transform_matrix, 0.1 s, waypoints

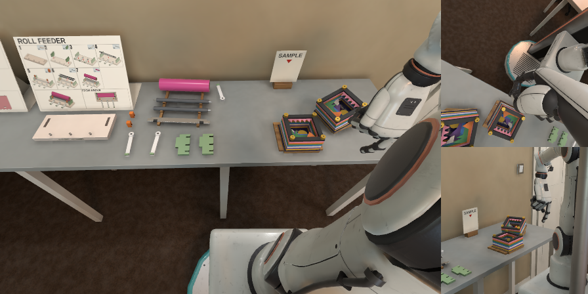R 435 -254 1024, 65 1 -76, -76 10 -64, 0, tips 46 111 135, 41 156 172, 7 58 91, -14 53 84, -31 53 77. Base. Head 0 54. Camera 13 156 1473, 58 0 -81, 0 -100 0
matrix: -0.066 -0.761 0.646 0.435 -0.995 0.096 0.012 -0.254 -0.071 -0.642 -0.763 1.024; gripper: 0.000; thumb: 0.046 0.111 0.135; index: 0.041 0.156 0.172; middle: 0.007 0.058 0.091; ring: -0.014 0.053 0.084; little: -0.031 0.053 0.077
base: 0.000 0.000 0.000
head: -0.001 0.949

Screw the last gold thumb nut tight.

done
